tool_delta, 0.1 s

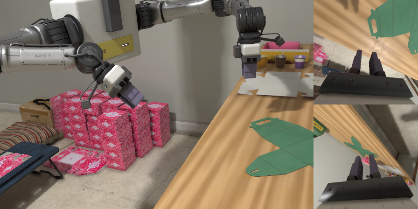R -92 321 836, 67 72 -18, -36 53 77, 20. L 272 333 1019, 0 100 0, -7 0 -100, 23. Base. Camera 1282, -4 38 93, 99 10 0

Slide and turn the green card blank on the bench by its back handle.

R505508521519487481500 L509504527499501487500
